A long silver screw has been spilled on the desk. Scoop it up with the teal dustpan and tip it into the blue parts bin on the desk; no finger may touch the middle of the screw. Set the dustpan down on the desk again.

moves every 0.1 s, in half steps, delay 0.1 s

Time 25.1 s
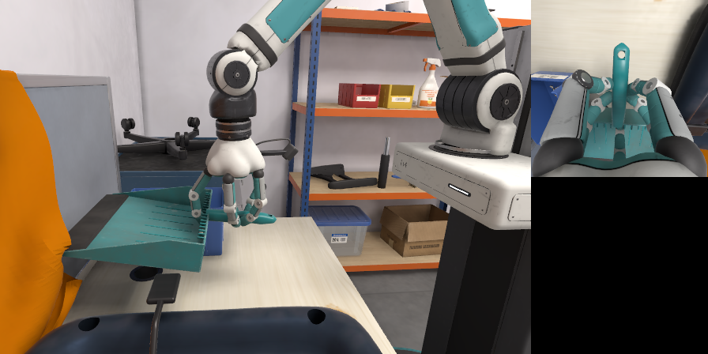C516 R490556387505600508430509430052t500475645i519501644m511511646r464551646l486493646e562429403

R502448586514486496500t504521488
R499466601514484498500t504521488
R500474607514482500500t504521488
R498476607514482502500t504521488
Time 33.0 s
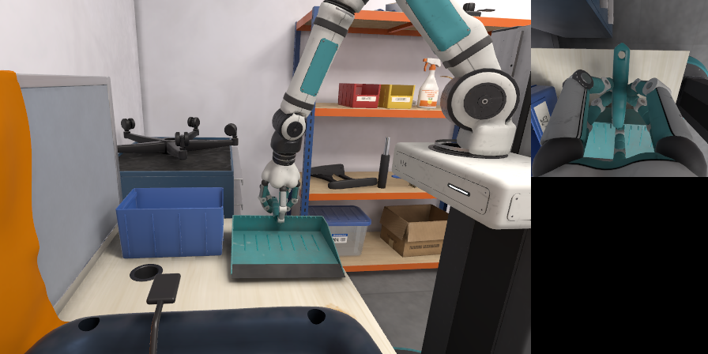C516 R511585462491597522568522430052t500475645i519502644m511511646r464551646l486494646e560432433

Rt504520489
Rt504520489
R502500500498500500500t504520488
Rt504520488
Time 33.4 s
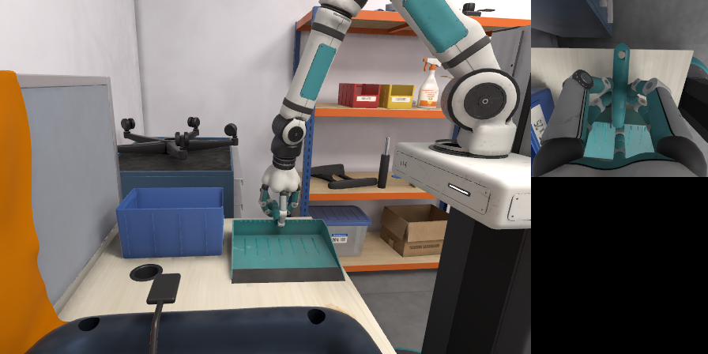C516 R511587462492597522568521430052t500475645i519502644m511511646r464551646l486494646e557434434

Rt503517491i467485480m465479467r525471491l525533470
Rt500482502i502496499m496501497r492510500l498503498
Rt500483501i507498499m504506500r490514498l493498500
Rt500483500r490514498l493498500
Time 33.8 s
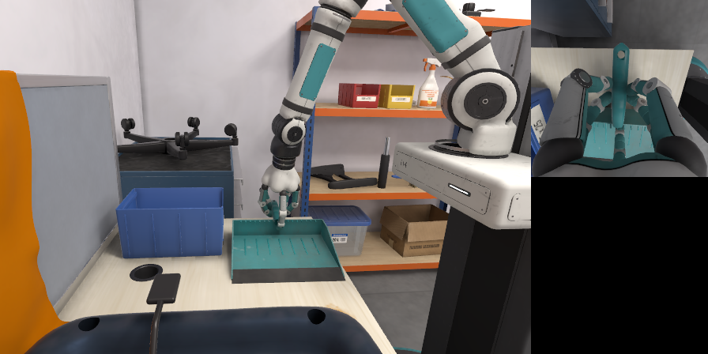C516 R511587462492597521568521430060t500468645i519501643m510512646r462553646l483493646e557434434

Rt500482499i508499499m506505499r492511498l493497499
R502500500500500500500t500482500i507497499m505506499r498503501l493497499
Rt500487501i509493502m504507500r500499502l492498500
Ri512490504m505510501l489498501
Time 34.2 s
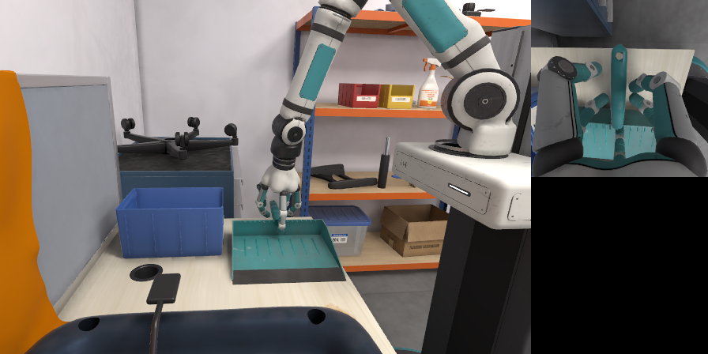C516 R511587462492597521568521429091t500445645i528498642m516519645r453566645l475490645e557434434

Rt500498501i513490504m506511502l488498502
Ri513492502m507510501l488497501
Ri512494501m507510501l488496501
Ri509496500m507510500l489496500
